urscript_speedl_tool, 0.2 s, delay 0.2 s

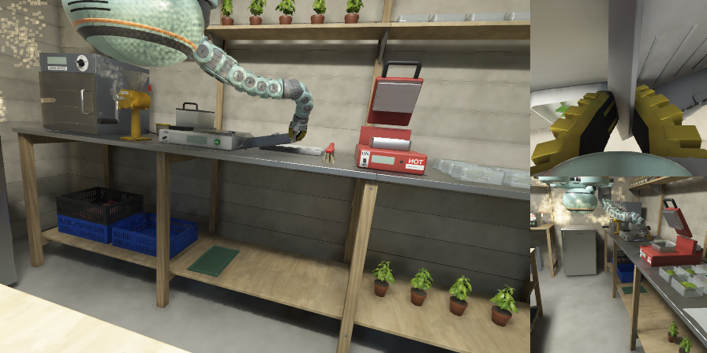R 151 56 1271, -6 80 59, -99 -11 5, 3. Camera 1008, 2 20 98, 100 -8 0

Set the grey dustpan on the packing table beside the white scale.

speedl(in_tool([-0.002, 0.027, 0.006, 0.00, 0.00, 0.00]), a=5)
rq_move(254)
